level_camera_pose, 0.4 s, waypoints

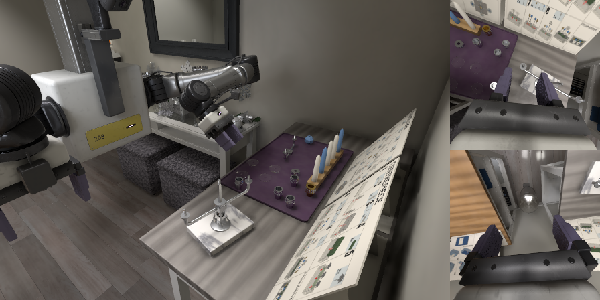R -282 261 297, 0 100 0, 62 0 79, 94. L 16 338 664, 63 70 -34, -47 0 -88, 46. Base. Camera 593, -1 48 88, 100 2 0
R430565324500600500562500579094 L504584416563570466453500412046 B500500500

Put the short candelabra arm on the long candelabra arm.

L530583441563570466453499412046
